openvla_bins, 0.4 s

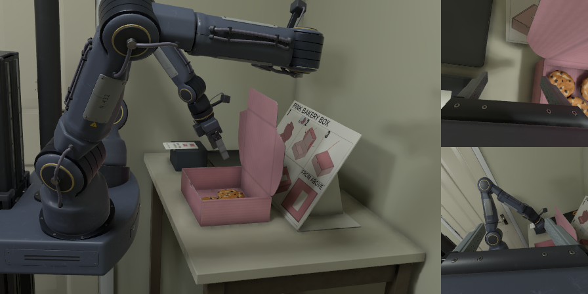R 59 -223 1099, -40 -22 89, 85 26 45, 110. L -3 10 1609, 38 83 41, 32 31 -90, 97. Base. Camera 587, 6 -95 -29

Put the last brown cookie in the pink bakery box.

128 128 128 128 128 128 255 155 114 195 131 112 117 225 128 128 128
